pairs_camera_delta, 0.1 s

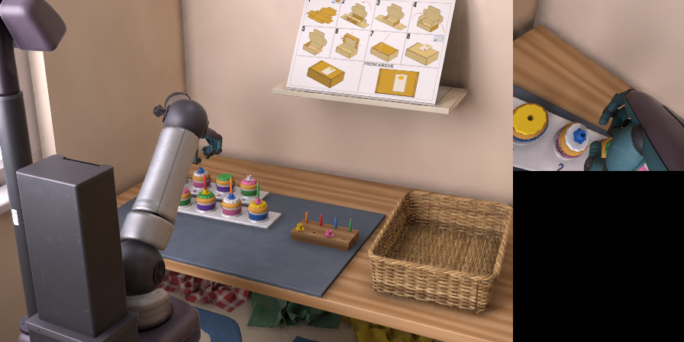R -155 -26 2064, 2 92 39, 56 -33 76, 14, tips 17 27 106, 17 67 108, 6 44 74, -10 40 66, -21 39 59. Camera 830, -2 -93 -37

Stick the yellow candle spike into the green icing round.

position x=+31 y=-20 z=-51 rotation rx=-0.5 ry=+3.3 rz=+1.3 grip=-1 thumb thumb_x=+0 thumb_y=+0 thumb_z=+0 index index_x=+0 index_y=+0 index_z=+0 middle middle_x=+0 middle_y=+0 middle_z=+0 ring ring_x=+0 ring_y=+0 ring_z=+0 little little_x=+0 little_y=+0 little_z=+0
